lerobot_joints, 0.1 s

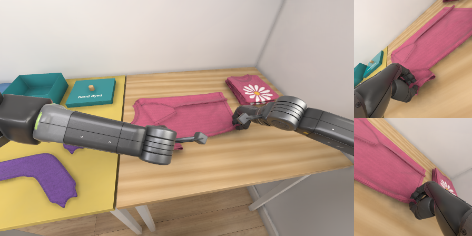R joints 71 76 -69 118 -129 58 -129, 500 -338 14, 4 0 -100, 100 0 4, 0, tips 16 47 120, 20 60 125, 4 59 123, -13 58 122, -28 61 109. L joints 105 12 -107 114 51 -84 109, 450 -35 14, 2 0 -100, -100 1 -2, 3, tips 17 -43 121, 20 -60 124, 4 -61 124, -13 -60 122, -27 -62 109. Torso joints 178. Base. Camera 162 -18 479, 67 -14 -73, -18 -98 3
{"right_j1.pos": 70.7, "right_j2.pos": 76.1, "right_j3.pos": -69.5, "right_j4.pos": 118.3, "right_j5.pos": -129.2, "right_j6.pos": 58.2, "right_j7.pos": -129.2, "right_grip.pos": 0, "right_thumb_x.pos": 16.0, "right_thumb_y.pos": 46.7, "right_thumb_z.pos": 119.6, "right_index_x.pos": 20.5, "right_index_y.pos": 59.8, "right_index_z.pos": 124.5, "right_middle_x.pos": 3.7, "right_middle_y.pos": 59.1, "right_middle_z.pos": 123.5, "right_ring_x.pos": -12.9, "right_ring_y.pos": 58.4, "right_ring_z.pos": 121.9, "right_little_x.pos": -27.5, "right_little_y.pos": 60.5, "right_little_z.pos": 109.4, "left_j1.pos": 105.4, "left_j2.pos": 11.6, "left_j3.pos": -106.9, "left_j4.pos": 114.0, "left_j5.pos": 51.4, "left_j6.pos": -83.5, "left_j7.pos": 109.3, "left_grip.pos": 3, "left_thumb_x.pos": 16.6, "left_thumb_y.pos": -42.6, "left_thumb_z.pos": 120.8, "left_index_x.pos": 20.4, "left_index_y.pos": -59.6, "left_index_z.pos": 123.9, "left_middle_x.pos": 4.3, "left_middle_y.pos": -60.7, "left_middle_z.pos": 123.6, "left_ring_x.pos": -12.6, "left_ring_y.pos": -59.8, "left_ring_z.pos": 122.0, "left_little_x.pos": -27.2, "left_little_y.pos": -61.7, "left_little_z.pos": 109.3, "t1.pos": 178.3, "forward.pos": 0.0, "left.pos": 0.0, "turn_left.pos": 0.0}

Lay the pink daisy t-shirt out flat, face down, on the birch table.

{"right_j1.pos": 70.6, "right_j2.pos": 75.9, "right_j3.pos": -69.7, "right_j4.pos": 118.1, "right_j5.pos": -129.2, "right_j6.pos": 58.1, "right_j7.pos": -129.2, "right_grip.pos": 0, "right_thumb_x.pos": 15.9, "right_thumb_y.pos": 42.6, "right_thumb_z.pos": 122.0, "right_index_x.pos": 20.5, "right_index_y.pos": 56.0, "right_index_z.pos": 123.7, "right_middle_x.pos": 3.7, "right_middle_y.pos": 58.5, "right_middle_z.pos": 124.1, "right_ring_x.pos": -12.9, "right_ring_y.pos": 56.7, "right_ring_z.pos": 121.9, "right_little_x.pos": -27.6, "right_little_y.pos": 57.3, "right_little_z.pos": 109.4, "left_j1.pos": 105.3, "left_j2.pos": 11.6, "left_j3.pos": -107.1, "left_j4.pos": 113.9, "left_j5.pos": 51.4, "left_j6.pos": -83.4, "left_j7.pos": 109.2, "left_grip.pos": 11, "left_thumb_x.pos": 15.4, "left_thumb_y.pos": -35.3, "left_thumb_z.pos": 123.4, "left_index_x.pos": 20.4, "left_index_y.pos": -61.0, "left_index_z.pos": 124.8, "left_middle_x.pos": 4.3, "left_middle_y.pos": -61.2, "left_middle_z.pos": 124.7, "left_ring_x.pos": -12.6, "left_ring_y.pos": -58.4, "left_ring_z.pos": 121.9, "left_little_x.pos": -27.4, "left_little_y.pos": -60.4, "left_little_z.pos": 109.3, "t1.pos": 178.0, "forward.pos": 0.0, "left.pos": 0.0, "turn_left.pos": 0.0}
